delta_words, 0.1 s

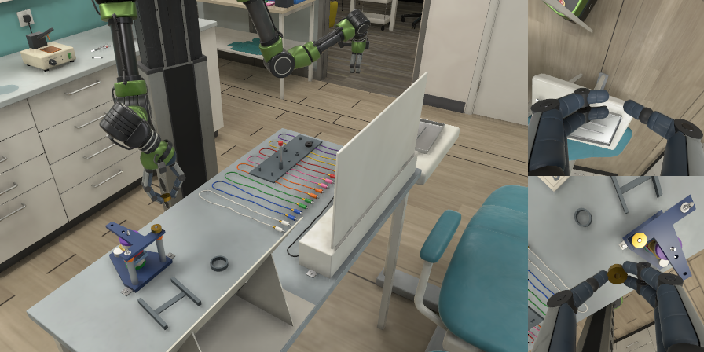R -284 714 998, 5 99 -11, -91 0 -42, 19, tips 0 -18 144, 12 18 146, -12 17 146. L 372 728 1881, 0 100 -1, 34 1 94, 17, tips 0 18 130, 12 -17 131, -12 -16 130. Base. Camera 909, -2 55 83, 100 3 0

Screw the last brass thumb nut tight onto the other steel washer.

R left 41 near 60 tipaway 1 cw 3 tipleft 1 close 15t500510496i500491497m500491497 L right 0 close 1t500499500i500500500m500500500 B500500500
